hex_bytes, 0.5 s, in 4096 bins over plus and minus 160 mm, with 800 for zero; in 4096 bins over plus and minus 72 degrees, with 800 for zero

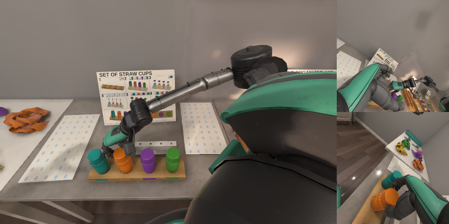R -175 466 269, 2 100 0, -100 2 -1, 44, tips 15 17 124, 24 76 125, 6 76 125, -10 43 56, -22 41 51. L -428 235 125, 99 6 13, 13 -2 -99, 82, tips 15 2 124, 21 -95 125, 4 -95 125, -12 -96 122, -27 -93 108. Base. Head -44 42. Camera 613, 1 68 73, 100 -1 0

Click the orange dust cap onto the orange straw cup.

7FC80485D8008008008CA7F677E80C80484880B80282E805800800800800800800800800800800800800253800800800800800800800800800800800800800800800800800800800800
